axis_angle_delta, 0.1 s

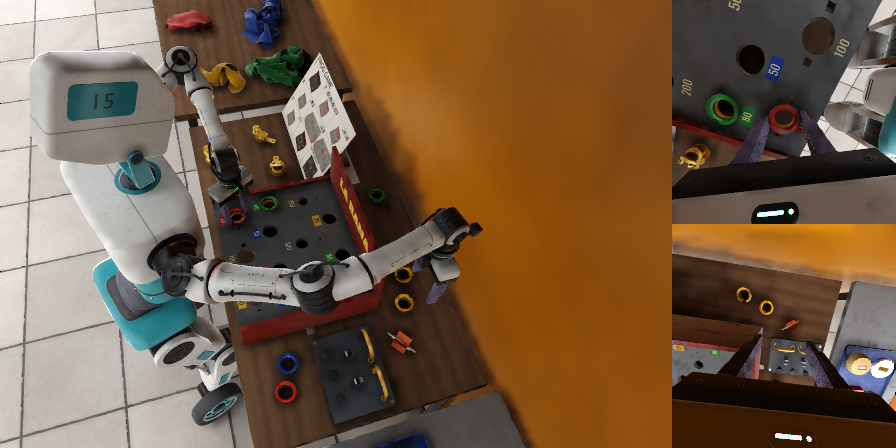R 519 -534 322, 0 0 -100, -35 -94 0, 80. L 304 43 121, 0 0 -100, -99 -17 0, 57. Base. Camera -45 -801 1400, 38 41 -83, 79 -61 6

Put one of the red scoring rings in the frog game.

left position: 0.0 0.0 -0.4; rotation: -0.72 -0.31 -0.62 0.1; gripper: 4.7
base: 0.0 0.0 0.0
